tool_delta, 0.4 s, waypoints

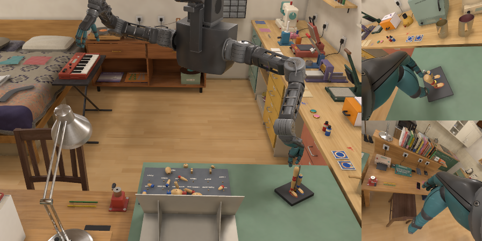R -482 576 1739, 0 100 0, -52 0 -85, 96, tips 15 -12 123, 21 106 124, 4 106 125, -13 107 122. L 520 978 1223, -6 98 -18, -79 -16 -60, 18, tips 15 -23 125, 15 -70 125, 6 -43 74, -10 -40 66. Base. Camera 1186, 0 52 85, 100 0 0

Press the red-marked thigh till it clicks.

Rt500500500 L500500506508495533499t500501500i500500501m500500500r500500500 B500500500
